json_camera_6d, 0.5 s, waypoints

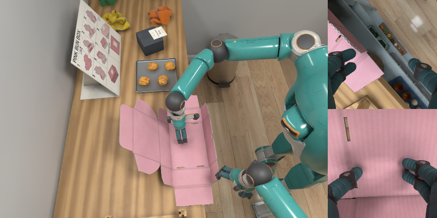R 77 100 1235, 16 54 83, 7 83 -56, 60, tips 0 -39 146, 12 37 146, -12 38 147. L 245 276 1033, -13 37 92, 72 67 -17, 80, tips 0 49 146, 12 -48 147, -12 -49 147. Base. Camera 1115, -5 -54 -84
{"right": {"position": [0.077, 0.100, 1.235], "rotation": [0.985, -0.149, -0.091, 0.074, 0.828, -0.555], "gripper": 0.060, "thumb": [0.000, -0.039, 0.146], "index": [0.012, 0.037, 0.146], "middle": [-0.012, 0.038, 0.147]}, "left": {"position": [0.245, 0.276, 1.033], "rotation": [0.678, -0.646, 0.351, 0.724, 0.669, -0.167], "gripper": 0.080, "thumb": [0.000, 0.049, 0.146], "index": [0.012, -0.048, 0.147], "middle": [-0.012, -0.049, 0.147]}, "base": [0.000, 0.000, 0.000]}

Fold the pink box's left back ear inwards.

{"right": {"position": [0.082, 0.108, 1.249], "rotation": [0.980, -0.163, -0.113, 0.079, 0.843, -0.531], "gripper": 0.066, "thumb": [0.000, -0.040, 0.145], "index": [0.012, 0.038, 0.146], "middle": [-0.012, 0.049, 0.149]}, "left": {"position": [0.222, 0.282, 1.032], "rotation": [0.545, -0.755, 0.365, 0.834, 0.530, -0.150], "gripper": 0.080, "thumb": [0.000, 0.049, 0.146], "index": [0.012, -0.048, 0.147], "middle": [-0.012, -0.049, 0.147]}, "base": [0.000, 0.000, 0.000]}
